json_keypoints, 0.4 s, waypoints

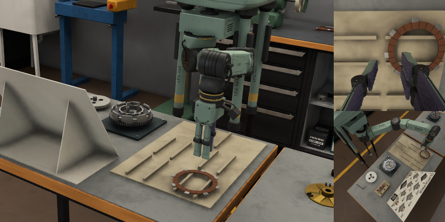R 801 323 90, 0 -1 -100, 100 0 0, 36. Base. Camera 1826 771 655, -80 -45 -38, -51 86 5
{"arm": {"points": [801.5, 324.4, 210.4, 772.9, 323.5, 90.6, 829.0, 323.2, 90.3]}, "base": [0.0, 0.0, 0.000]}

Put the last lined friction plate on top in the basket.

{"arm": {"points": [802.4, 326.9, 145.1, 774.6, 326.7, 25.1, 830.7, 326.9, 25.2]}}
